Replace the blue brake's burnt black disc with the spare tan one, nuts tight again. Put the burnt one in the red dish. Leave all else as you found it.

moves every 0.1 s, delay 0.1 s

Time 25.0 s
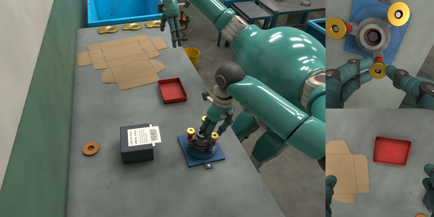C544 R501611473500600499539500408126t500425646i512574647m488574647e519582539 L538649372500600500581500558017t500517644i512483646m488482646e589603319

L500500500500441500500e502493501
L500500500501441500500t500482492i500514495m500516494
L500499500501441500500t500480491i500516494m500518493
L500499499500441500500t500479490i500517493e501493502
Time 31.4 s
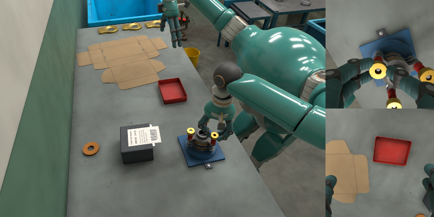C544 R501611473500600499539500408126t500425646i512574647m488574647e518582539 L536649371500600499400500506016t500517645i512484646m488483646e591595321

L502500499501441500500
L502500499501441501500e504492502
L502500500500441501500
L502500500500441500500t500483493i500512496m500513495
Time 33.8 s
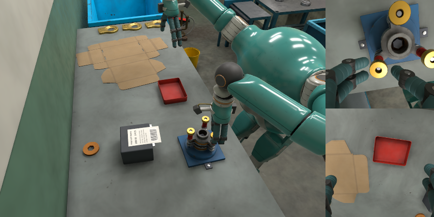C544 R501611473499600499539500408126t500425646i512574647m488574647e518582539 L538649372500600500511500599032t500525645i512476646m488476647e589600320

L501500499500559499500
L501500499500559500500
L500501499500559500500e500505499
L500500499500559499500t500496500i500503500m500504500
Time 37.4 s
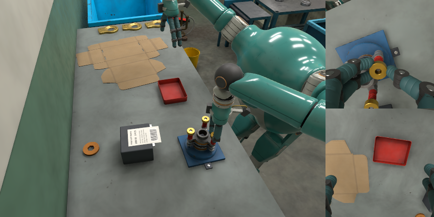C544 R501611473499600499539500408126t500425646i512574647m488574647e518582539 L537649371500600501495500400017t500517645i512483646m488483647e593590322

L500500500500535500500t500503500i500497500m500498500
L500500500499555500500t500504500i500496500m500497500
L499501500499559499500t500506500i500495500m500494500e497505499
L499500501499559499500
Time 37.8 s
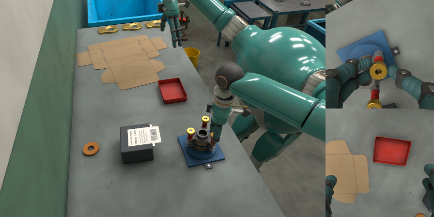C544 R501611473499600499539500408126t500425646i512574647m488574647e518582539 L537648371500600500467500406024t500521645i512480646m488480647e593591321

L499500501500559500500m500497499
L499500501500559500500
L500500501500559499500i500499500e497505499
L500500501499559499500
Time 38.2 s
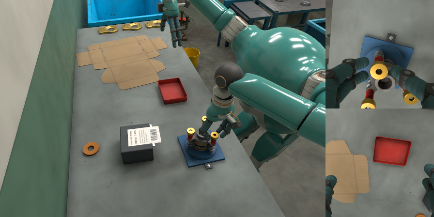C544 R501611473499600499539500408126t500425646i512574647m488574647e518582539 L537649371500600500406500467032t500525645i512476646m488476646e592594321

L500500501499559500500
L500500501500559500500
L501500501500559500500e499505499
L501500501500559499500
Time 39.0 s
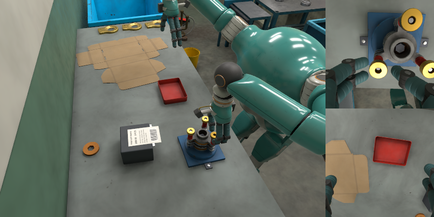C544 R501611473499600499539500408126t500425646i512574647m488574647e518582539 L537649372500600500489500599033t500526645i512476646m488476646e590599320

L501501500500559500500e499506499
L501500499500559499500
L501499499500559499500
L500500499500559500500
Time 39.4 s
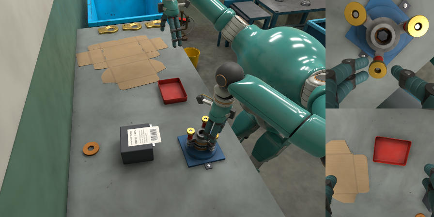C544 R501611473499600499539500408126t500425646i512574647m488574647e519581539 L538648372500600500571500571033t500526645i512476646m488476646e589602319

L500500499500559500500t500497500i500504500m500503500e499504500
L500500499499559500500t500491500i500505500m500509500
L500500499499555500500
L500500499500534500500t500496500i500505500m500504500
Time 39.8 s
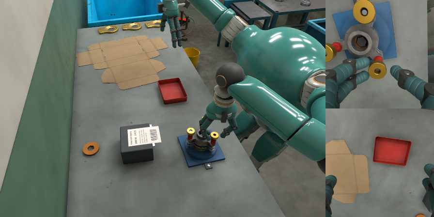C544 R501611473500600499539500408126t500425646i512574647m488574647e518582539 L538649371500600500599500489028t500523645i512478646m488478646e589605319

L500500500500512499500t500497500i500505500m500498500
Lt500501500i500500501m500501500
Lt500492497i500506498m500507498
L500500500500496500500t500485494i500511496m500514496
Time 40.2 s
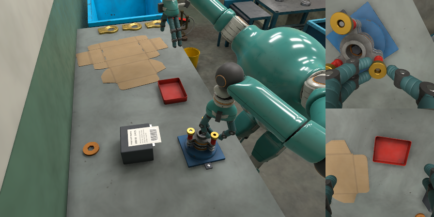C544 R501611473499600499539500408126t500425646i512574647m488574647e518582539 L538648371500600500591500459021t500518645i512481647m488480647e588607319

L500500500500476501500t500484493i500512495m500514495
L500500501500455501500t500485494i500512496m500514495e503491501
L500499501501445500500
L500499501501443500500
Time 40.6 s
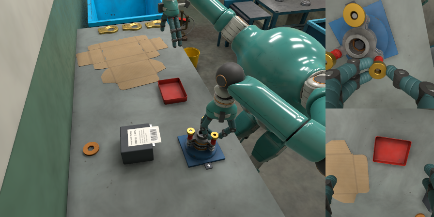C544 R501611473499600499539500408126t500425646i512574647m488574647e518582539 L538649371500600500600500493017t500516645i512482646m488482646e588605319

L500499501501444500500
L500499500500444501500e502491502
L500499500500443501500
L500499500500443500500t500484493i500512495m500514495
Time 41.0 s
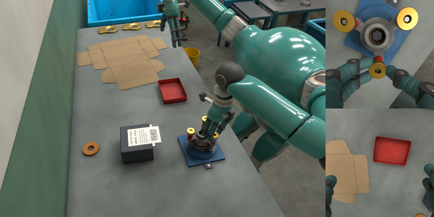C544 R501611473499600499539500408126t500425646i512574647m488574647e518582539 L538648372500600500571500571017t500516645i512482646m488482646e589602319

L500499500501444500500t500482492i500514494m500516494
L500499499501444500500t500480491i500516494m500517494e504491501
L500498499500443500500t500479490i500516494m500518493
L500498499500443500500t500478490
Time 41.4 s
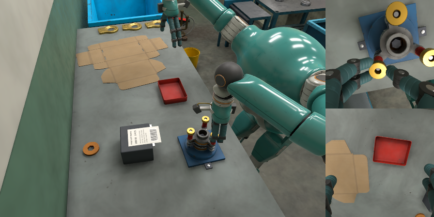C544 R501611473499600499539500408126t500425646i512574647m488574647e518582539 L537648372500600501493499600017t500517645i512483646m488483646e590599320

L500498499500444501500
L501498499500444501500e503491502
L501498499500443500500
L501498499501443500500
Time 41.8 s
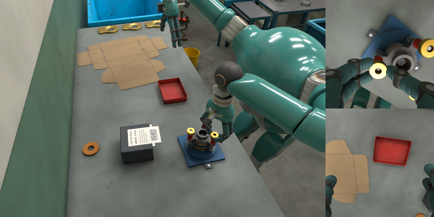C544 R501611473499600499539500408126t500425646i512574647m488574647e518582539 L537648372500600500420500560016t500517645i512483646m488483646e591596320

L501498499500443500500
L502498499500444500500e503492502
L502498499500444501500
L502497499500443501500
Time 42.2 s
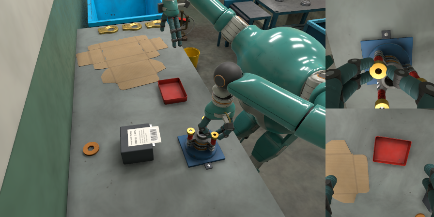C544 R501611473500600499539500408126t500425646i512574647m488574647e518582539 L537648371500600500402500478016t500517645i512484646m488483646e592594321

L502497499501443500500e503492502
L502498500501444500500
L501499500500444500500
L501500500500444500500e503493502
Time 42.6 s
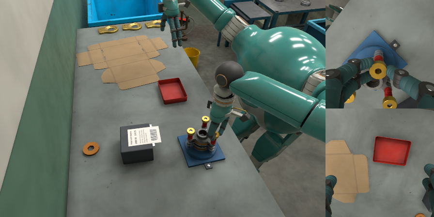C544 R501611473499600499539500408126t500425646i512574647m488574647e519581539 L537647371500600500453500412016t500517645i512484646m488483646e593591321

L502500500500444500500
L502499500501447501500
L501499500501467501500
L500500500500489500500
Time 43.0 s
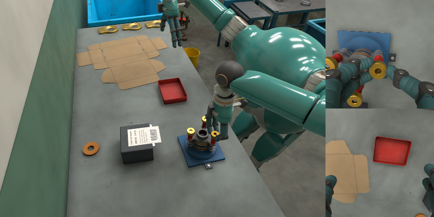C544 R501611473499600499539500408126t500425646i512574647m488574647e518582539 L538647371500600500534500406016t500517645i512483646m488483646e594588322

L500500500t500480491i500513495m500515494
Lt500485494i500510497m500512496
L500498500500500500500
L500493500i500510496
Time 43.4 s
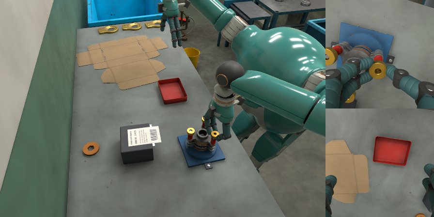C544 R501611473499600499539500408126t500425646i512574647m488574647e518582539 L538647371500600500543500410017t500517645i512483646m488483646e594588322

L501487500500502500500
L503488498500509500500
L505491495500518500500
L508494491500531499500e511501495
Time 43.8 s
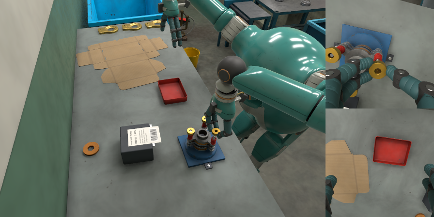C544 R501611473499600499539500408126t500425646i512574647m488574647e518582539 L538643371500600500538500407017t500517645i512483646m488482646e595587322

L511497489500542499500e513503494
L512499488500548500500t500484493i500511496m500514495e516506492
L513500487499551500500t500481492i500513495m500516494e516507492
L513500487499552499500t500479490i500515494m500517493e515507493
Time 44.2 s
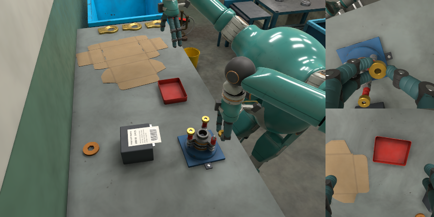C544 R501611473499600499539500408126t500425646i512574647m488574647e518582539 L542642366500600501480501402017t500517645i512483646m488482646e601589320

L513501487499552499500t500478490i500516494m500518493e516508493
L514504487500552499500e518508493
L514507487500552499500
L513513487500552499500
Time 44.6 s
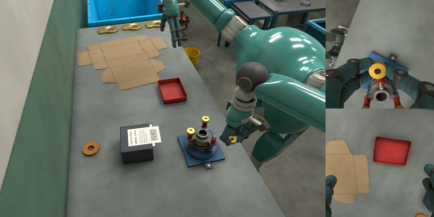C544 R501611473499600499539500408126t500425646i512574647m488574647e518582539 L548642360500600500416500445016t500516645i512483646m488482646e608592317

L513519487500552500500
L511527488500548500500
L510535490499541500500
L508541493499530500500e510509497
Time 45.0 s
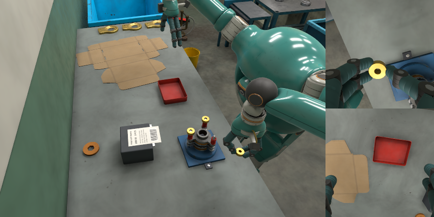C544 R501611473499600499539500408126t500425646i512574647m488574647e518582539 L554651355500600500402500518016t500516645i512483646m488482646e616597314

L505543496500519500500e505507498
L502537498500509500500e500510497
L501528499500503500500e498507498
L500519500e497505499
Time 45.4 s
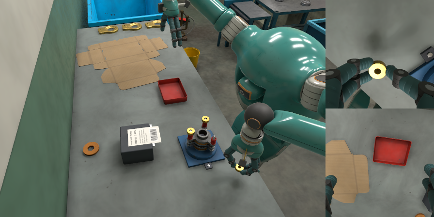C544 R501611473499600499539500408126t500425646i512574647m488574647e518582539 L556669352500600500412500548016t500516645i512483646m488482646e618602312

L500512501t500486494i500511496m500513495
L500506500t500495498i500504499m500504499
L500502500t500501500i500499500m500499500
Lt500502500i500498500m500498500
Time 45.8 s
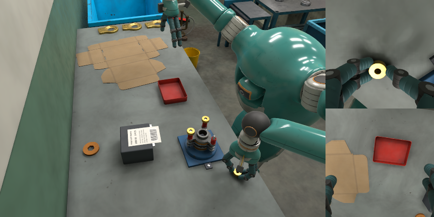C544 R501611473499600499539500408126t500425646i512574647m488574647e518582539 L556675352500600500413500549017t500517645i512482646m488482646e617603312

Lt500503500i500497500m500497500
Lt500504500i500496500m500496500
Lt500507500i500494500m500494500
Li500496500m500496500
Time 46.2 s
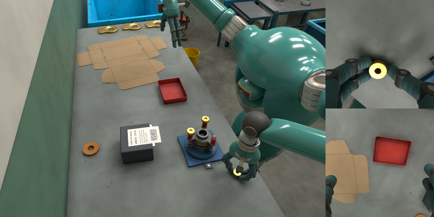C544 R501611473499600499539500408126t500425646i512574647m488574647e518582539 L556675352500600500413500549024t500520645i512479647m488479647e617603312

hold
hold
hold
hold
L500492500
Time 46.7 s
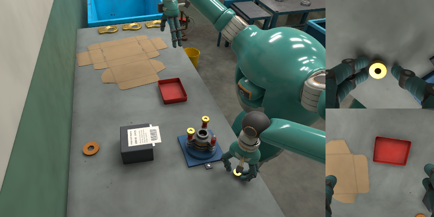C544 R501611473499600499539500408126t500425646i512574647m488574647e518582539 L556675352500600500413500549033t500526645i512475647m488475647e617603312

L500482500500501500500
L500471501500503500500
L498462502500507500500
L495456507500517500500
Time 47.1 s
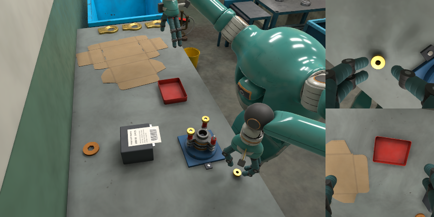C544 R501611473499600499539500408126t500425646i512574647m488574647e518582539 L556665353500600500414500552033t500526645i512475647m488475647e619601312

L493456512500529499500t500501500i500499500m500499500
L490463517500541499500e480489505
L487472521500550499500e475489506
L486481522500554500500i500499500
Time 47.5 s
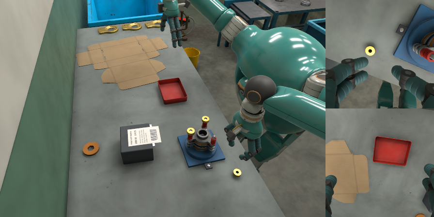C544 R501611473499600499539500408126t500425646i512574647m488574647e518582539 L553648359500600500450500587035t500527645i512475647m488474647e614597314

L486488522500555500500
L486494522500555500500
L486498522499555500500e472500508
L486500522499555500500e472501509
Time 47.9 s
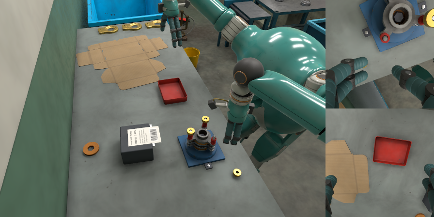C544 R501611473499600499539500408126t500425646i512574647m488574647e518582539 L546643369500600500531500595035t500527645i512474647m488474647e601596317

L487500522500555499500e472504509
L487500522500555499500e472505510
L486500522500555500500e473505511
L486500522500555500500
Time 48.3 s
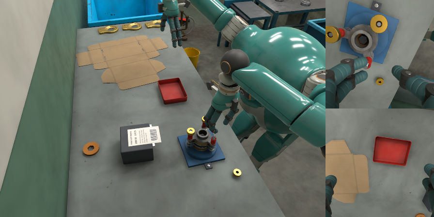C544 R501611473499600499539500408126t500425646i512574647m488574647e518582539 L541643378500600500592500540035t500527645i512474647m488474647e589597321

L487501522500554500500
L488501520500550500500
L489503518500543500500e480506512
L493508512500530500500
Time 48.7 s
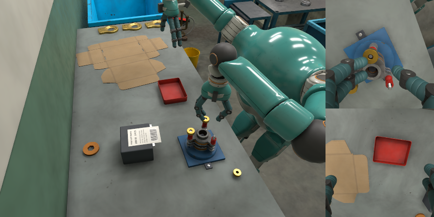C544 R501611473499600499539500408126t500425646i512574647m488574647e518582539 L535643388500600500593500464035t500527645i512474647m488474647e577601327

L496512507500518500500t500496500i500504500m500505500
L498513503500508500500t500489500i500512500m500512500
L500512501t500492498i500507498m500507498
L501508500t500498500i500503500m500503500
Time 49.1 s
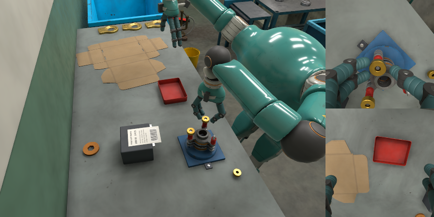C544 R501611473499600499539500408126t500425646i512574647m488574647e518582539 L533648390500600500582500443024t500521645i512480647m488480647e573604329

L501504499500500500500t500496501i500501500
Lt500488496i500510497m500511497
Lt500474488i500522492m500523491
L500500500t500471483i500526489m500527488
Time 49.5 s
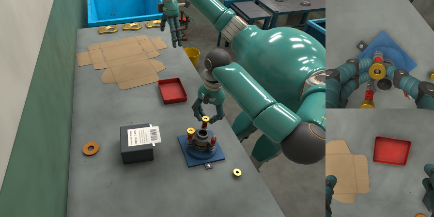C544 R501611473499600499539500408126t500425646i512574647m488574647e518582539 L533650390500600500582500442017t500516645i512483646m488481647e573605329

Lt500478488i500520492m500522491
Li500518492
hold
L500499499500497500500
L500499498500484500500
L500499497500470500500t500476487i500519491m500523490
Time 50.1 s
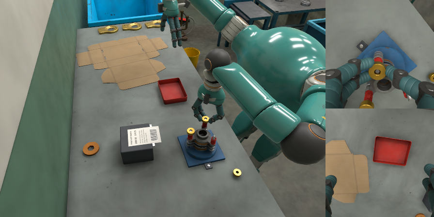C544 R501611473499600499539500408126t500425646i512574647m488574647e518582539 L533650391500600501584500446016t500516644i512484646m488481646e573605328

L500499497500463500500t500473485i500522490m500526489e505491499
L501499498500461500500t500470482i500525488m500529487
L500499499500459500500t500469480i500526487m500530485
L500499500500462500500i500527487m500530486
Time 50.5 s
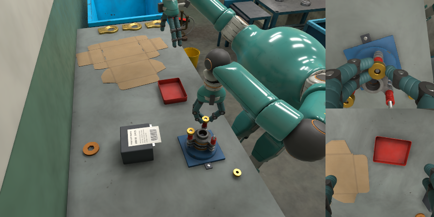C544 R501611473499600499539500408126t500425646i512574647m488574647e519582539 L533650391500600501600500497015t500515644i512484646m488482646e574602329

L500499500500476500500m500529486
hold
hold
L501499499500499500500
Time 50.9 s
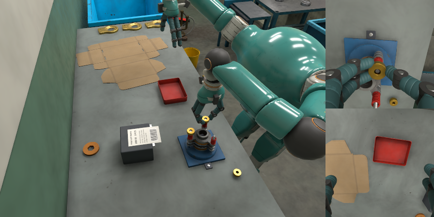C544 R501611473499600499539500408126t500425646i512574647m488574647e518582539 L533650391500600500597500525015t500515644i512484646m488482646e574601329

hold
hold
L500499499500477500500
L500499499500454500500e504490500
L500499499500446500500
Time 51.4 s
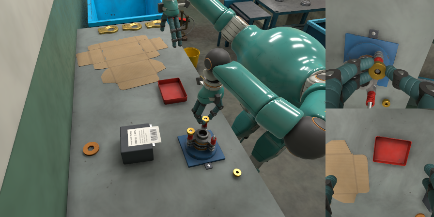C544 R501611473499600499539500408126t500425646i512574647m488574647e518582539 L533650391499600500588500547015t500515644i512484646m488482646e574601329

L500499499501445500500
L501499499501445500500e504488502
L501499499501445500500
L501499499500445500500
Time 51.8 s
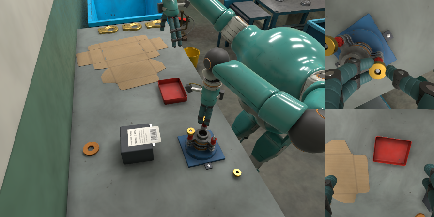C544 R501611473499600499539500408126t500425646i512574647m488574647e518582539 L532650391499600500526500597015t500516644i512484646m488483646e575596330

L501499499500445500500
L501499499501445500500e504491501
L502499499501445500500
L502499499501445500500e505489502
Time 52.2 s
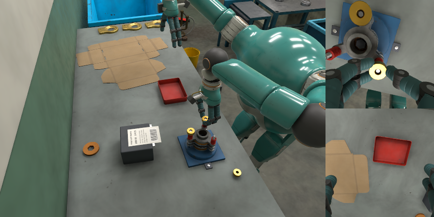C544 R501611473500600499539500408126t500425646i512574647m488574647e518582539 L532649391500600500447500585015t500516644i512484646m488483646e576592331

L502499499501445500500
L502499499501445501500
L502499500500446501500e505489502
L502499500500446500500
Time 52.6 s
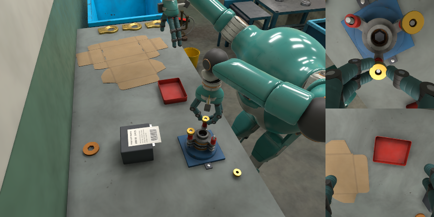C544 R501611473500600499539500408126t500425646i512574647m488574647e518582539 L532649390500600500402500518015t500517644i512485646m488483646e577589332

L502499500501445500500
L502499500501445501500e505489503
L502499500500445501500
L502499500500445501500
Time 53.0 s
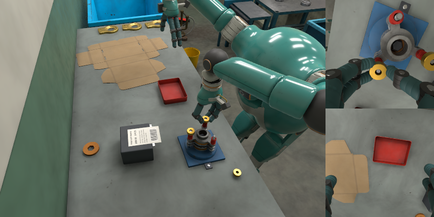C544 R501611473499600499539500408126t500425646i512574647m488574647e518582539 L532649390500600500420500441015t500516644i512485645m488483646e579584333

L502499500501446500500t500475487i500519492m500521491e505489504
L502499500501446500500t500491497i500507498m500508498
L501499500500454501500t500501500i500499500m500499500
L501499500499494500500t500502500i500498500m500498500
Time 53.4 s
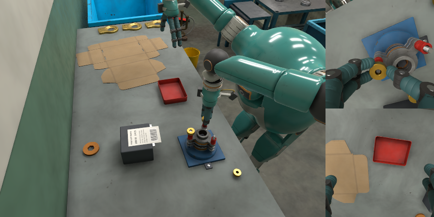C544 R501611473500600499539500408126t500425646i512574647m488574647e518582539 L533649390500600500488500401017t500517644i512484646m488482646e581580334

L500499500499536500500t500503500i500497500m500497500
L499500500500555500500t500503500i500497500m500497500e497509496
L499500500500559499500t500505500i500494500m500495500
L499500501499559499500t500506500m500496500
